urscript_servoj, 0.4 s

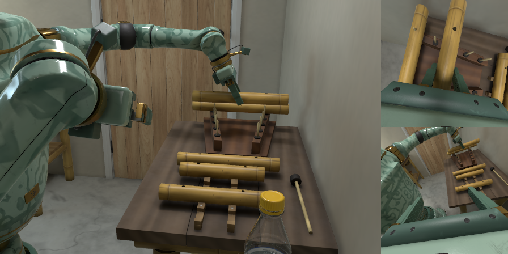R joints 55 49 -14 118 -91 102 -60, 418 -162 1101, -7 90 -44, 100 3 -9, 110. L joints 105 70 -96 79 -112 71 -10, 613 508 939, 46 -1 -89, 0 -100 0, 37. Torso joints 251. Base. Camera 622 -696 1287, -13 93 -35, 99 14 0
servoj([0.9636, 0.8496, -0.2397, 2.0536, -1.5874, 1.7791, -1.0489]) # right
rq_move(0) # right
servoj([1.8342, 1.2168, -1.6725, 1.3718, -1.9602, 1.2400, -0.1718]) # left
rq_move(168) # left
set_torso([0.251])
set_base([0.000, 0.000, 0.0000])

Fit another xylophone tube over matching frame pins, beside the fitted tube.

servoj([1.8264, 1.2206, -1.6671, 1.3505, -1.9453, 1.2285, -0.1971]) # left
rq_move(254) # left
set_base([0.000, 0.000, -0.0003])
